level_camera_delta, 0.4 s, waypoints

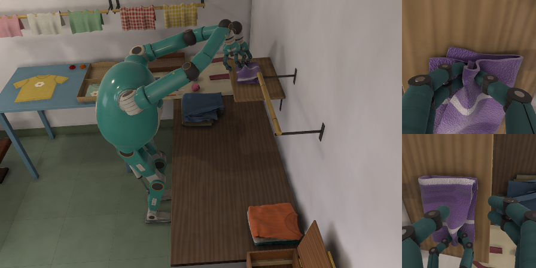R 147 950 1598, 25 97 0, -97 25 -4, 52, tips 0 -35 145, 12 34 146, -12 34 147. L 207 1021 1732, 24 97 1, 97 -24 6, 11, tips 0 15 147, 12 -12 147, -12 -13 148. Base. Camera 2170, -3 67 74, 100 5 0

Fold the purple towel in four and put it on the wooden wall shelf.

R500500500500500500501t500499500i500501500m500500500 L499501500500500500489t500498499i500509499m500510499 B500500500
